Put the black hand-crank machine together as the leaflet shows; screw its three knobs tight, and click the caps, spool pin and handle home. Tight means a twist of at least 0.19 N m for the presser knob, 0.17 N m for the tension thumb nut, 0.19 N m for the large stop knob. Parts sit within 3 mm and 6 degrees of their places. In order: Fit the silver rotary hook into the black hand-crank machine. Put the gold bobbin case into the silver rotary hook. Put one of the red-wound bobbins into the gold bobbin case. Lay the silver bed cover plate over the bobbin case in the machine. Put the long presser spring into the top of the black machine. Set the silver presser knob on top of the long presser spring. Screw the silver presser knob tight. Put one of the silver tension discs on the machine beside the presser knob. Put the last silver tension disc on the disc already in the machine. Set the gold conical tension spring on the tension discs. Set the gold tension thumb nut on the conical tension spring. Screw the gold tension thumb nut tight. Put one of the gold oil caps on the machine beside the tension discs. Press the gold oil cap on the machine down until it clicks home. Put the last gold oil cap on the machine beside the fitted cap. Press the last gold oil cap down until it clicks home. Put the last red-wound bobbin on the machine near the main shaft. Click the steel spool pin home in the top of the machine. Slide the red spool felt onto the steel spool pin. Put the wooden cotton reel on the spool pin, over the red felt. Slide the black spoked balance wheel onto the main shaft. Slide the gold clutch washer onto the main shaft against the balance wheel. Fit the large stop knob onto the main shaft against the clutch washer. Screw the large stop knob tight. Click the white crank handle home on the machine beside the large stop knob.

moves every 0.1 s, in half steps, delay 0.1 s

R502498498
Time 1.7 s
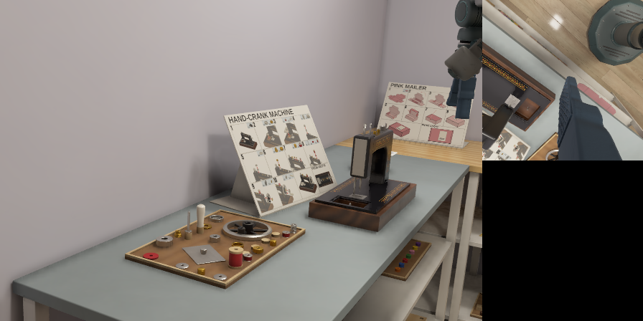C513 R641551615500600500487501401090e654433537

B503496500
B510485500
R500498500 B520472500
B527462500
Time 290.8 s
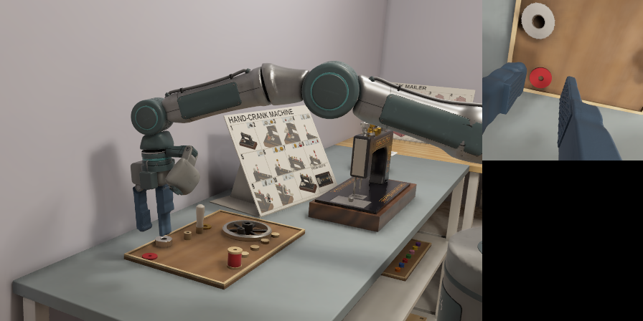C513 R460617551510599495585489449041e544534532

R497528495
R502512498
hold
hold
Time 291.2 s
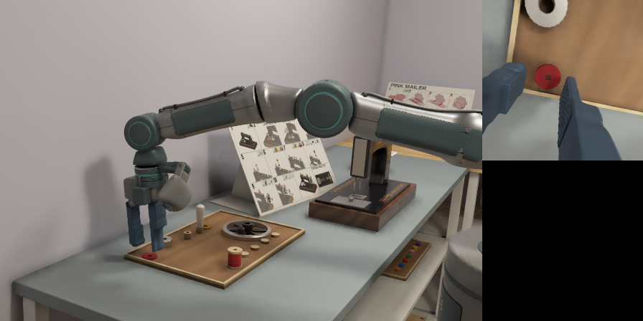C513 R458622550510599495585489449041e543537532

hold
R504508499
R504518499
R507522497
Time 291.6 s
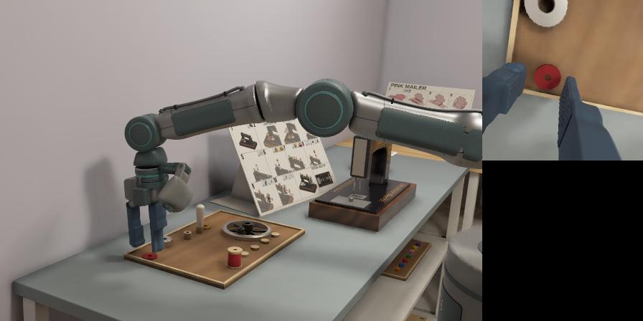C513 R458623550509599495585489449041e543537532

R504516499
R502510498
R500506500498500500494
R502504500
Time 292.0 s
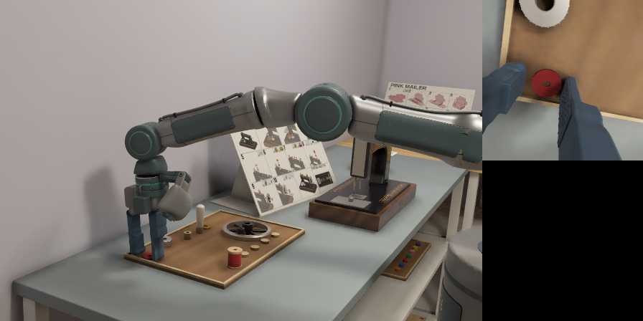C513 R458627550509599495585489449041e542541532

R504506501
hold
R507504497500500498495
hold
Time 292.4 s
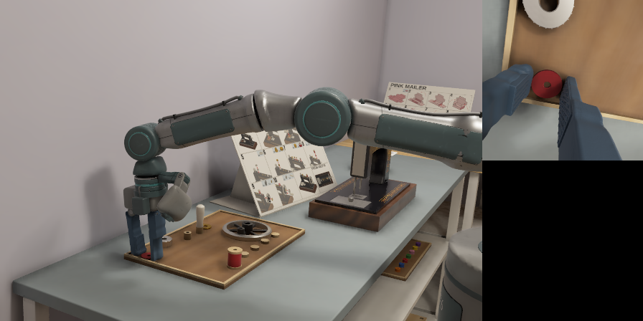C513 R458628550509599494585489449031e542542532

hold
hold
R504498499500500500500
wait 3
R504496499
hold
hold
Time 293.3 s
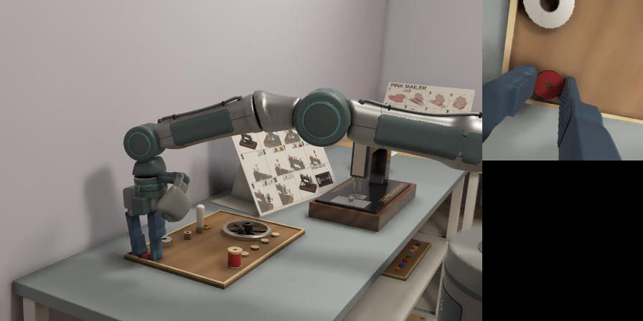C513 R458628551509599495585489449030e542542532

hold
R504498499500500500504
hold
hold
R504498499
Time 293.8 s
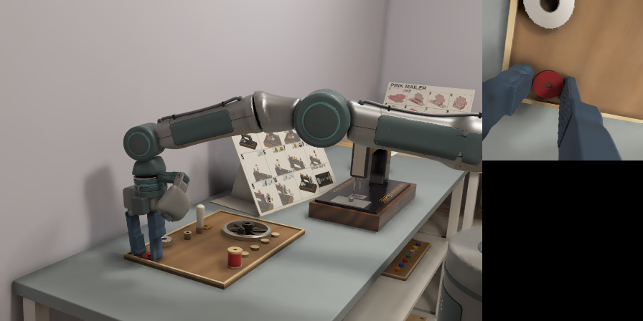C513 R458627551510599494585489449034e542542532

R504498499500500500494
hold
hold
hold
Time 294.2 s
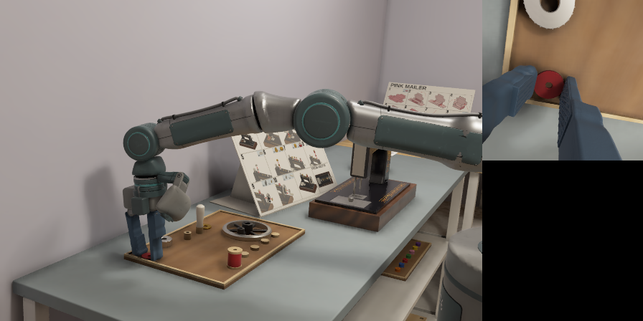C513 R458627551510599494585489449030e542542532

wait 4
R507498497
hold
hold
hold
R507486497
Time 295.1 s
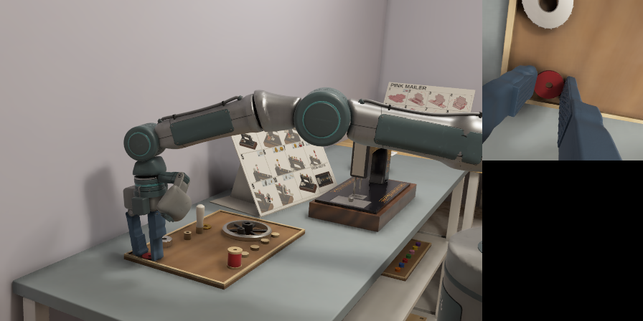C513 R458627550510599494585489449030e542542532

R509470497
R512444502500502500500
R519428509500504500500
R531424521500508500500
